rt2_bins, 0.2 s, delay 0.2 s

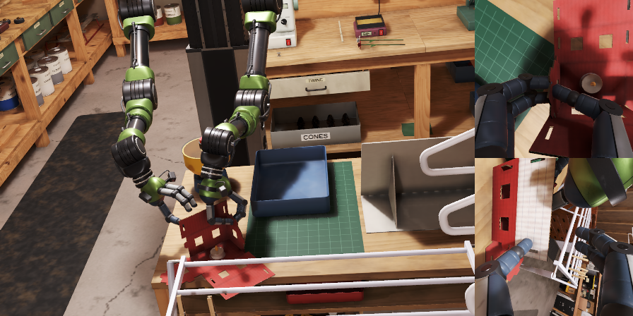R 799 80 142, 36 82 -45, 18 41 89, 60, tips 0 -40 145, 12 38 147, -12 38 147. L 759 196 80, 18 39 -90, 57 -79 -22, 0, tips 0 5 128, 12 -11 128, -12 -6 130. Base. Camera 2152 609 1078, -85 -23 -48, -19 97 -13

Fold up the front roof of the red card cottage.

0 124 125 128 128 128 128 136 128 129 128 128 128 128 128 128 128 128 128 129 121 123 129 255 128 128 128 128 128 128 128 128 128 128 128 128
